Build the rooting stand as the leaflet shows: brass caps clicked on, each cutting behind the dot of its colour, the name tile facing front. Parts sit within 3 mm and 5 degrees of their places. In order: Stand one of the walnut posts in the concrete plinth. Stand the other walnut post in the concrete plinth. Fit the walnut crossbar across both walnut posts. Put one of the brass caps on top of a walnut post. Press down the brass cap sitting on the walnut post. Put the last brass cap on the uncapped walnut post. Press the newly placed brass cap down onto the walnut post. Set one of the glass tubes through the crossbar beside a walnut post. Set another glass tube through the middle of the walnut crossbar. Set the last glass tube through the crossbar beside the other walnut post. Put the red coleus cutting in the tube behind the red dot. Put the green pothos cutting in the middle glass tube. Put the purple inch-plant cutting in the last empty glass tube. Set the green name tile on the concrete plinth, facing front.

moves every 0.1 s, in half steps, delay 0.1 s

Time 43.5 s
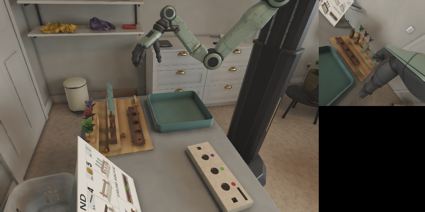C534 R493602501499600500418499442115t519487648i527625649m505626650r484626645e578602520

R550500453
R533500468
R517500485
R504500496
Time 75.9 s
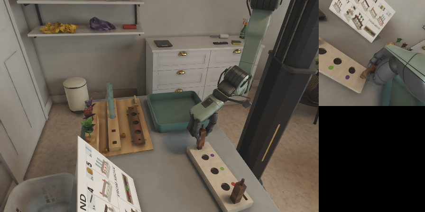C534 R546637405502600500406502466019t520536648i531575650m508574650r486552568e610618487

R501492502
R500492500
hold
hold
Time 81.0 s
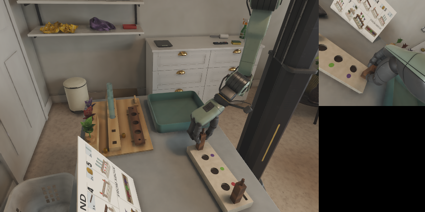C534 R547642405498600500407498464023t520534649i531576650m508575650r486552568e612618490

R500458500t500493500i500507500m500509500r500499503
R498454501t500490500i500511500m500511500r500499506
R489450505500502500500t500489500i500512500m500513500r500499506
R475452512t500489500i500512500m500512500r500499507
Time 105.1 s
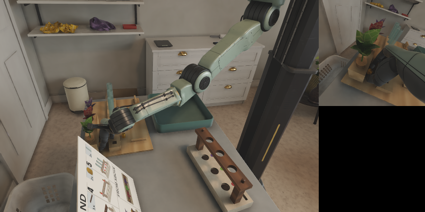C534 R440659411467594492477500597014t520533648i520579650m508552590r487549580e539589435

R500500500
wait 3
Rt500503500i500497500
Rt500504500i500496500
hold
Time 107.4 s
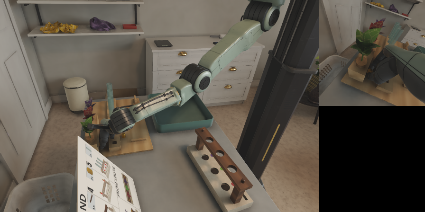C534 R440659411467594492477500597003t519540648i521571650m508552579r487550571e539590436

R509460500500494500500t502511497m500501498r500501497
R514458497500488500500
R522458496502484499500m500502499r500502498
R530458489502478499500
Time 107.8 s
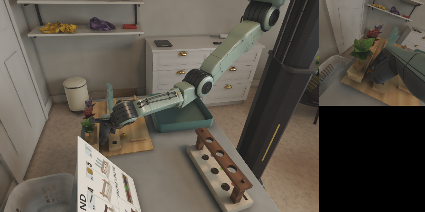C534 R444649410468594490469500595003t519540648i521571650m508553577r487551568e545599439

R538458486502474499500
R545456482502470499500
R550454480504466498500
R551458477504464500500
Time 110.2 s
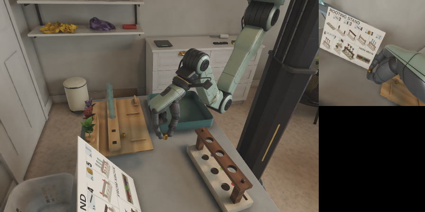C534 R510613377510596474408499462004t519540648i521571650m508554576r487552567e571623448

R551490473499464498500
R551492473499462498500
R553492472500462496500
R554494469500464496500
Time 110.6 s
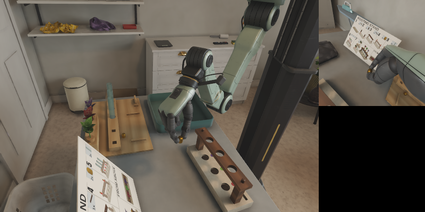C534 R522611371518596478422500437004t519540648i521571650m508554576r487552567e571622446

R554496469498464496500
R556498468498464496500
R557500467498464496500
R558502469498462496500t503511497
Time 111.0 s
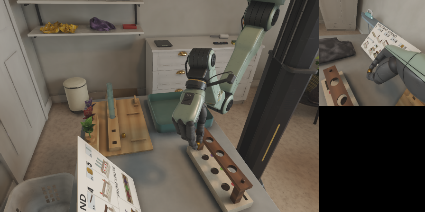C534 R535610364525596484443501418004t519540648i521571650m508554576r487552567e572620443

R560506468498462496500
R561508465496464497500
R565512464496464497500
R566518463498464496500
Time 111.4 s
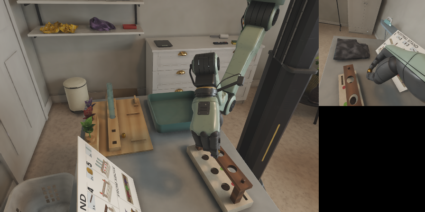C534 R549612356530595491469500405004t520540648i521571650m508554576r487552567e574619439

R566526463499464498500
R564536466499468498500
R553540472498476496500
R531538482496486497500
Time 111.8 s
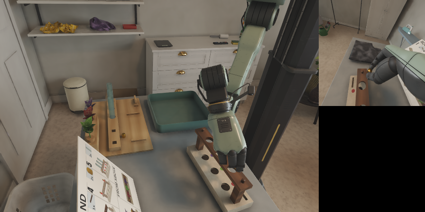C534 R565620348533594499497500400004t520540648i521571650m508554576r487552567e578619436

R514530493
R504516500
R500504500500502500500
hold
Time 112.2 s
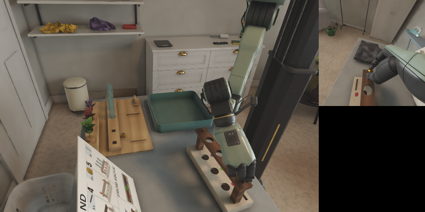C534 R567624347533594499499499400004t520540648i521571650m508554576r487552567e580621438

hold
hold
R498504501
R498510501
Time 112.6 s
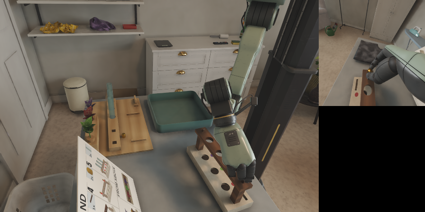C534 R566624347533594499499499400004t520540648i521571650m508554576r487552567e580621438

R500512500
R500510500
R500506500
hold
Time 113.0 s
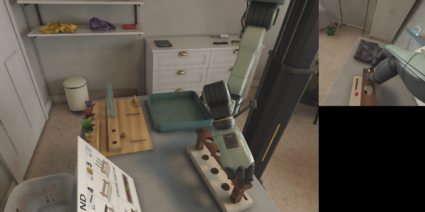C534 R566626347533594499499500400004t520540648i521571650m508554576r487552567e580621439

hold
R500506500
R500510500
R500510500
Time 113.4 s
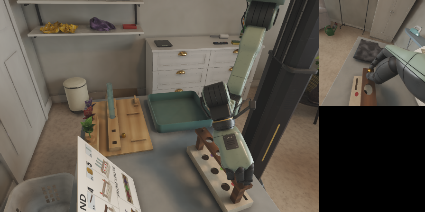C534 R566628346533594499499499400004t520540648i521571650m508554576r487552567e581622439

R501510502
R501506502
Rt501511496
R500504500502500499500
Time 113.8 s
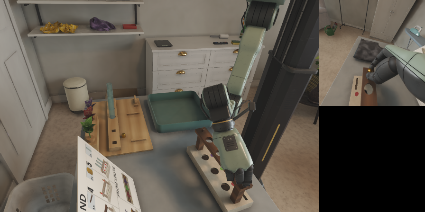C534 R566628347533594499499499400004t520540648i521571650m508554576r487552567e581622439

hold
hold
R501500502t500508498i501492497
R501498502t500503499i500497499
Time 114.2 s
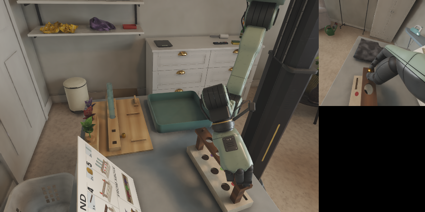C534 R566628347534594499499500400004t520540648i521571650m508554576r487552567e581622439

Rt500499500i500501500
R500498500
R500486500t501499500i500501500
R499472503i500501500
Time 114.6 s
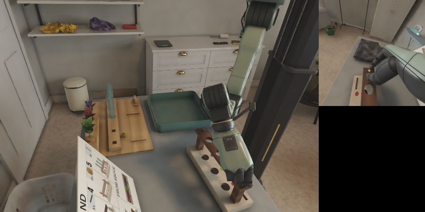C534 R567627347534594500499500400006t520538648i521573650m508554576r487552567e580622439

R500472509t501497500i500503500
R501478520t500494500i499507499m500499503r500498504
R502490526i499507500m500499504r500497507
R502502526t499496501m500498509r500497509
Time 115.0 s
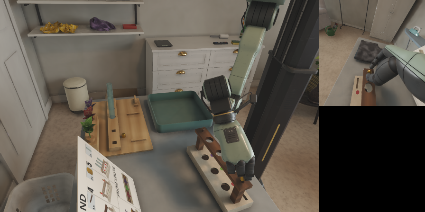C534 R567623351533594499498500400015t520533648i520580650m508553579r487549572e580622439

R502512517m500499505r500498507
R501518506r500499505
R500522500i500499500m500500503r500500503
R500522500r500500502
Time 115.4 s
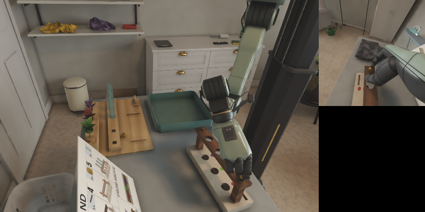C534 R567626352534594499499500400017t520531649i520582650m508552584r487548578e581623442

R501522502
R501520502i500496500m499500503r500500501
R502516504
Ri500493499m500500503
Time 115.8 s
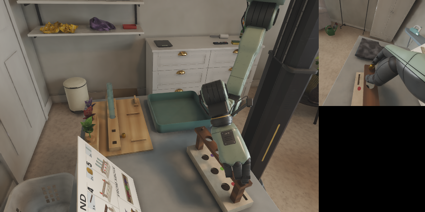C534 R567628352534594499499499400018t520531649i520585651m508552588r487548580e582624443

Ri500492499m500501502
hold
R502510504i501490498
R500524504i501490498
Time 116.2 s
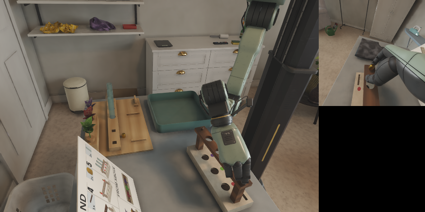C534 R567628352533594498499499400018t520531649i520585651m508552590r487548580e582624443

R501536506i501490498
R502538508i501490498
hold
Rt500503499i500494499
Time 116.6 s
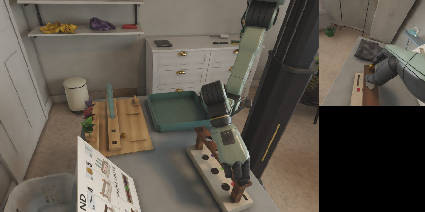C534 R566629352533594496499496400017t520532649i520584650m508553590r487548580e582625444

Rt500507499i501492499m500500497r500500497
Rt500511498i501489498m500499496r500500496
Rt500513497i501485497
Rt500513497i501483497m500500496r500500496
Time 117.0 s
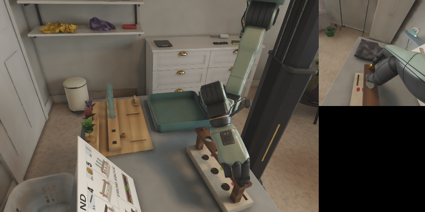C534 R566629352533594496498496400013t520537648i520586650m508552586r487548576e582625444

Rt500508498i501485498m500500496
Rt500503499i501490499m500500496r500500497
R504526503t500501500i501491499m500500496r500501498
R502516499t500502499m500501498
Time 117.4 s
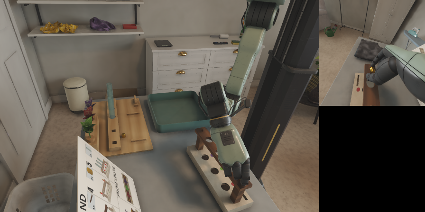C534 R566629351533594496498496400013t520537648i520586650m508552581r487549572e582625444

R503508496t500503499i501489498r500502499
R501500497t500505498m500501499r500501498
R502498499t501506498m500500498r500501498
Rt500503499i500495499m500500498
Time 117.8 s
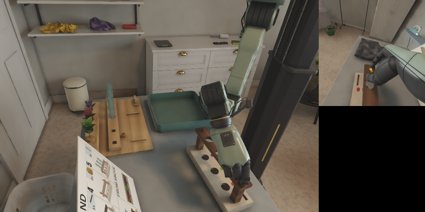C534 R566629351534594499499499400012t520536648i520581649m508553580r487550571e581624442

hold
R500500500t500498501
Rt499492502i499503502m500499507r500499507
hold
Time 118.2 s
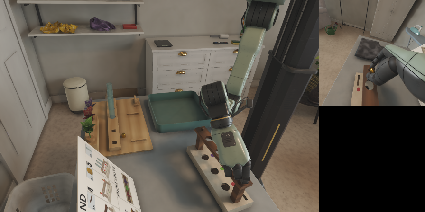C534 R566628351534594499499500400009t520537648i520579649m508553580r487550571e581624442

Ri499503501r500499507
Ri500501500m500500503r500499505
Rm500500503r500499503
hold
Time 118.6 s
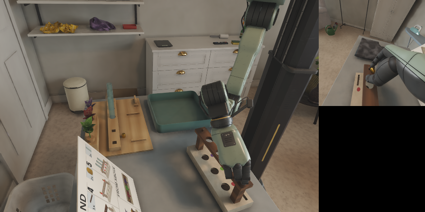C534 R566628351534594499499500400017t519531649i520583650m508552586r487548580e581624442

Ri500499500m500500503
R500500500i500498500m500501502
R500498496
R500488496i500498500
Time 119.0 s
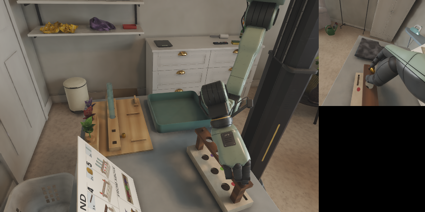C534 R566628350534594500499500400017t519531649i520582650m508552589r487548580e581623441

R501474497
R500468500500504500500
R498472501499508498500
R498484501499506498500
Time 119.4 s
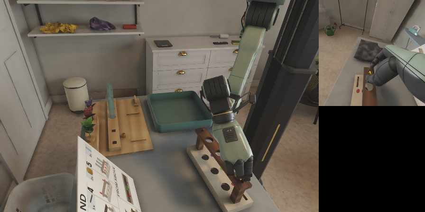C534 R566622350534594498495500400016t519531649i520581650m508552589r487548580e580622440

hold
hold
R500496500499510498500
R498492501498520496500
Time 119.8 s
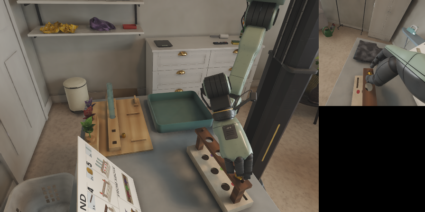C534 R566621350535594495489499401016t519531649i520581650m508552589r487548580e580622440

R496496502498524496500
R496500502498524496500
R499502503498522496500
R499502503497522495500
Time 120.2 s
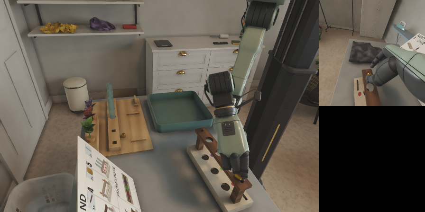C534 R566621350537592488472498404016t519531649i520581650m508552589r487548580e583625443

R498500501497522495500
R496502502498522496500
R497502504498522496500
R499502503498522496500
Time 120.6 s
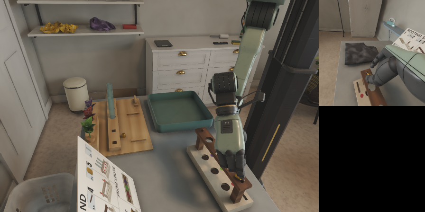C534 R565621350537591481457498410016t519531649i520581650m508552589r487548580e586627447

R499500503498522496500
R499500503498522496500
R498502501498522496500
R498502501497522495500
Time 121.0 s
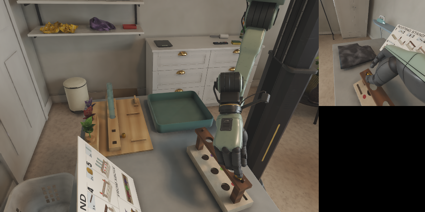C534 R564621350536589472440499420016t519531649i520581650m508552589r487548580e589629449

R499500503497522495500
R499502503498522496500
R499502503498522496500
R498500501498522496500
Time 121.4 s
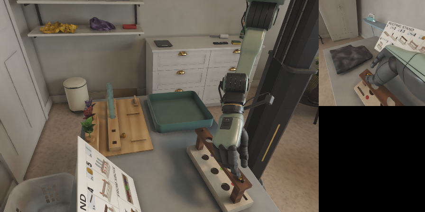C534 R564621350533587464427500431016t519531649i520581650m508552589r487548580e592631452

R498502501499516498500
R501502502499510498500
R501500502499506498500
hold
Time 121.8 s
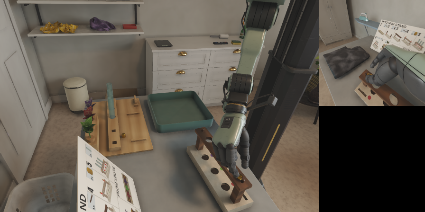C534 R564621350532587461422500437016t519531649i520581650m508552589r487548580e594631453

hold
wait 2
R503510501500498500500
R504520503500496500500
R502526504
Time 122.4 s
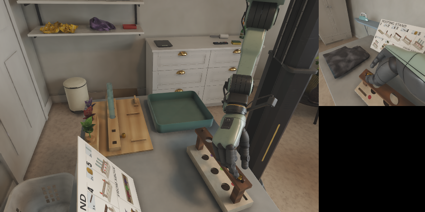C534 R564624351532587462423500436016t519531649i520581650m508552589r487548580e594632454

R502528504
R501524502
R500518500
R500510500
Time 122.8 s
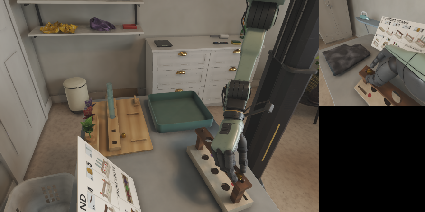C534 R564629351532587462424500435016t519531649i520581650m508552589r487548580e596633457

hold
hold
Rt499501500
hold
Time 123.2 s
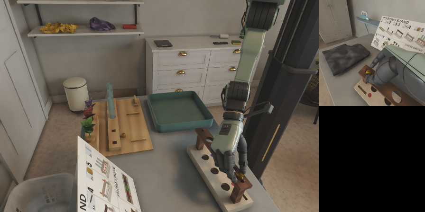C534 R564629351533587462424500435016t520531649i520581650m508552589r487548580e596633458

hold
R503502501t499504500i500495500
R503500501t500506500i501493500
Ri501493500
Rt499506500i500498500
Rt499505500
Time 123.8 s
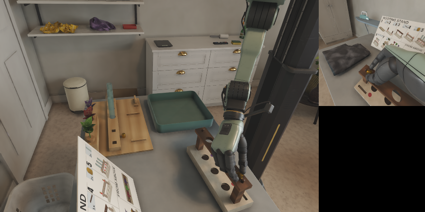C534 R565629351533587462424500435008t520536649i521574651m508553589r487548580e596633458

Rt499505500
R500502500t499506499
Rt499506499
Rt499506499
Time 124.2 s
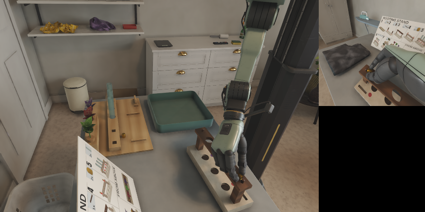C534 R565629351533587462424500435004t520541649i521575651m508553589r487548580e596633458

Rt499503499i501494499
Rt500506498i502489497m500500498r500500498
Rt500511496i502484495m500500496r500500496
Rt500513496
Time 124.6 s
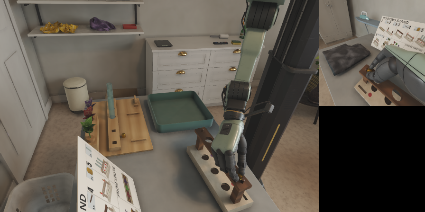C534 R565629351533587462424500436002t520541649i521573650m508553588r487548579e596633458

R500500500i502488496m500500496r500500496
R499488503m500500496r500500497
R499474503501498502500t501512496i502490497m500500496r500500497
R498464501503498505500t502508498i501494499m500500496r500501497
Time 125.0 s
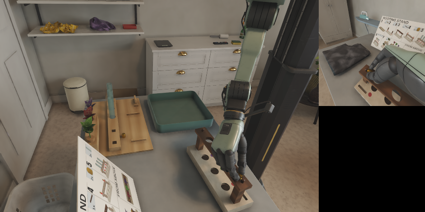C534 R565627352532587462424500435002t519542649i521572650m508553583r487548574e595633456

R500464500504496509500t502507498i500496499m500500496r500501497
R504476498506494513500r500501497
R504488496510494515500t501506498r500501498
R504494494512492521500
